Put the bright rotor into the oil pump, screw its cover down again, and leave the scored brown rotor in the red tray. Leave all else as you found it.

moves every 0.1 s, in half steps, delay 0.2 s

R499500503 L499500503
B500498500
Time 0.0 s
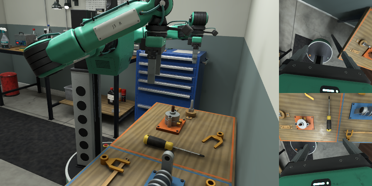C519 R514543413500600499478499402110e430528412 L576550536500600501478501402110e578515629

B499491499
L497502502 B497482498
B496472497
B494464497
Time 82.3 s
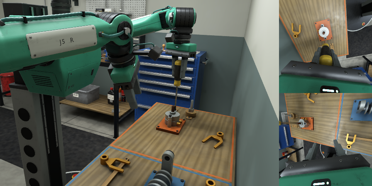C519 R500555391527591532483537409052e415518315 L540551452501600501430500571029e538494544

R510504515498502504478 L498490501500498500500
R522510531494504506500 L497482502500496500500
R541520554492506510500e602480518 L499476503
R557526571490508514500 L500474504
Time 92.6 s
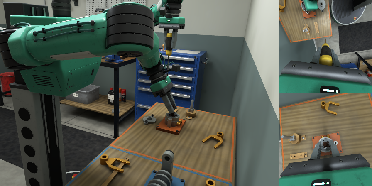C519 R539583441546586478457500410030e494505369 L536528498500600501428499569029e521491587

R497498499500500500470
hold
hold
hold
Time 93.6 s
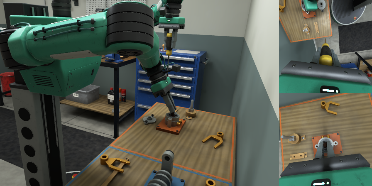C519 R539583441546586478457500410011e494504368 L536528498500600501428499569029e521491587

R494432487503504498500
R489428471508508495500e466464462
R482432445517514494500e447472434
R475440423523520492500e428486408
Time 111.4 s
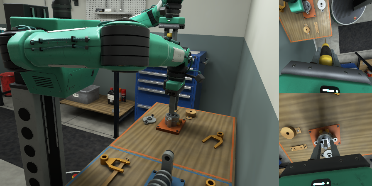C519 R538584441500600500456500410030e492513363 L536528498500600501428499569029e521492587

R470478509
R452484518
R433498528
R426514533500498500500e504498507
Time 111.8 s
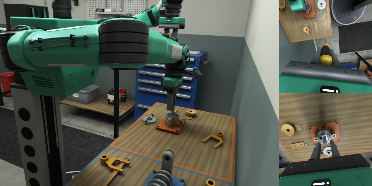C519 R533581443500600500456500410030e491511362 L536528498500600501428499569029e521492587

R428526532
R440528524
R456524516
R475512509
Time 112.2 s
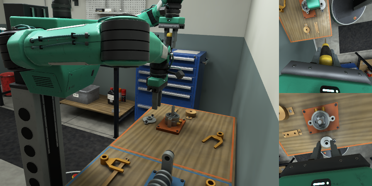C519 R519585450500600500457500410030e492512364 L536528498500600501428499569029e521492587

R488504503
hold
hold
hold
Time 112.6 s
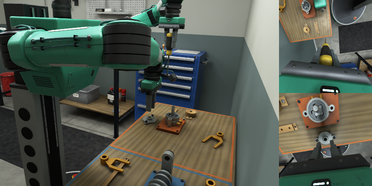C519 R516587451500600500457500410030e493513364 L536528498500600501428499569029e521492587

R497504499
R497512499
R497524499
R497534499
R497538499
R497534499500502500500
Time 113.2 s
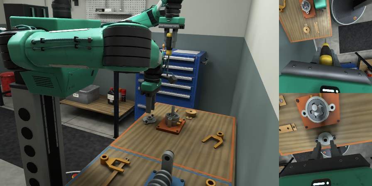C519 R516591451500600500457500410030e493516365 L536528498500600501428499569029e521492587

R497524499
R497512499
R497506499
hold
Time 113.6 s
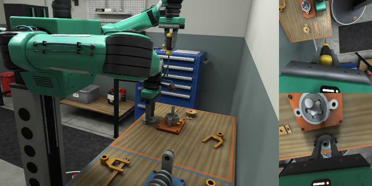C519 R516598451500600500456500410030e494520365 L536528498500600501428499569029e521492587

hold
R497498499502500499470
hold
hold
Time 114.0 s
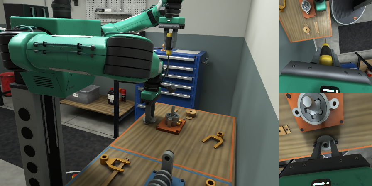C519 R516598451500600500456500410030e494520365 L536528498500600501428499569029e521492587

hold
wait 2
R499486498e500486504
R499470498
R502444496500498500500
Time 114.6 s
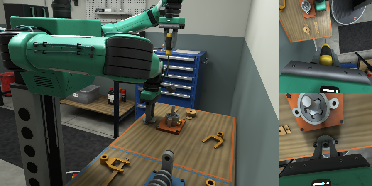C519 R516598451500600500456500410023e494519365 L536528498500600501428499569029e521492587

R507424493500496500500
R523412488500494500500
R539414480498492501500
R556430472497490499500
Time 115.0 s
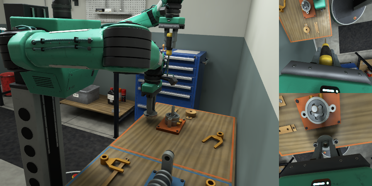C519 R517586451500600501458501409023e492511363 L536528498500600501428499569029e521492587

R563454469499490498500e494484494
R566480470502490499500e498498497
R558498473500490500500e502504503
R543506478500492500500
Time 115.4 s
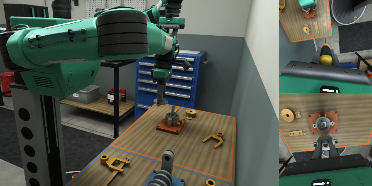C519 R529573445500600500464500407023e490507362 L536528498500600501428499569029e521491587

R525502487
R510500494
hold
hold
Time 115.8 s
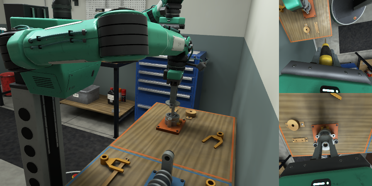C519 R538574441499600500468500405023e491509362 L536528498500600501428499569029e521492587

hold
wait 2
R497500499
R497502499
R497508499500502500500
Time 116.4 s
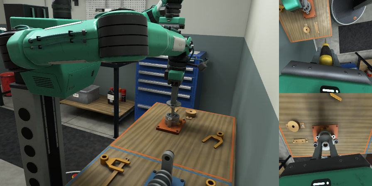C519 R538574441500600500468500405023e491509362 L536528498500600501428499569029e521492587

R497516499
R497524499
R497534499
R499540498
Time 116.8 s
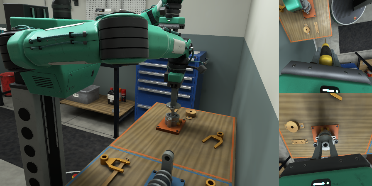C519 R538578441500600500467500405023e491511363 L536528498500600501428499569029e521492587

R499536498
R497526499
R497514499501504497500
R497504499501508497500
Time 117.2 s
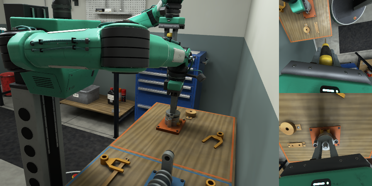C519 R538586441499600500467500405023e492515363 L536528498500600501428499569029e521492587

R499500498500512500500
R499500498500516500500
R497500499500516500500
R497500499500516500500e501496502
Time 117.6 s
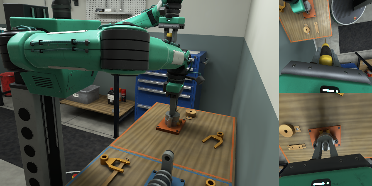C519 R538586441500600500460500408023e492515363 L536528498500600501428499569029e521492587

R497500499500510500500
hold
R499500498500500500500
R499500498500498500500
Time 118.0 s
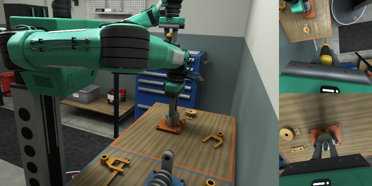C519 R538586441500600500454500411023e492515363 L536528498500600501428499569029e521492587

hold
hold
R499498498500498500500
R498498497500496500500
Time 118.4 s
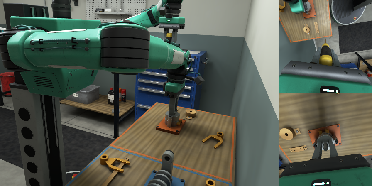C519 R538586441500600500455500411023e492515363 L536528498500600501428499569029e521492587

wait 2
R497498499
hold
R497498499500500500510
R497498499500500500509
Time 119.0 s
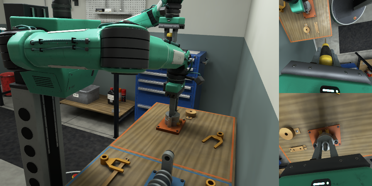C519 R538586441500600500456500410023e492515363 L536528498500600501428499569029e521492587

hold
hold
L498498497
R497490499 L498502485
R497480499 L500506467
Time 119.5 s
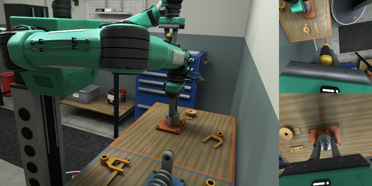C519 R538586441500600500456500410032e492515363 L536528498500600501428499569029e521492587

R496464493 L501512438
R491454486501498497500 L505518414500502500500
R480446472506496494500 L506522397
R467446455509494492500e453478440 L506524390
